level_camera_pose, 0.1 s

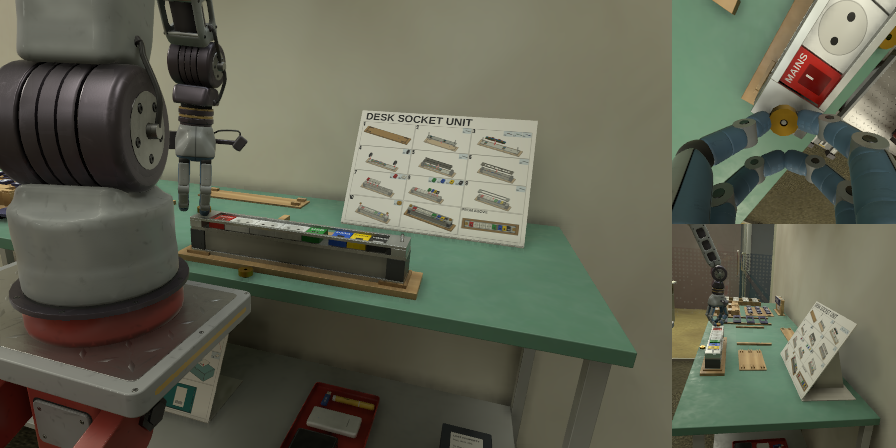R -256 224 792, -7 100 -2, 29 0 -96, 18, tips 18 -17 146, 18 17 146, -18 6 142, -18 -5 142. Base. Camera 322, 1 30 95, 100 -4 0
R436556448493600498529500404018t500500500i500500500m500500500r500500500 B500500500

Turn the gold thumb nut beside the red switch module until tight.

R436556449493600499505500400004t500518493i500476490m500490495r500511495
